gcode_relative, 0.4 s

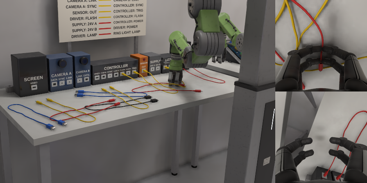R 438 -351 75, 0 1 -100, -42 91 1, 40, tips 18 -28 131, 18 28 130, -18 28 131, -18 -28 131. L 406 28 -2, 0 0 -100, 55 -83 0, 0, tips 18 9 131, 18 -5 131, -18 -9 130, -18 9 130. Base. Camera -953 1305 551, 76 -57 -30, -60 -80 2

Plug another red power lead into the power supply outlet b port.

T1 G91 G1 X0.0 Y0.0 Z0.0 A0.0 B0.0 C0.0 S40.8
T2 G91 G1 X-0.4 Y-0.1 Z29.2
T2 M100 (thumb) 0.0 2.7 1.7
T2 M100 (index) 0.0 -3.4 2.6
T2 M100 (middle) 0.0 -3.1 2.4
T2 M100 (ring) 0.0 2.8 2.3
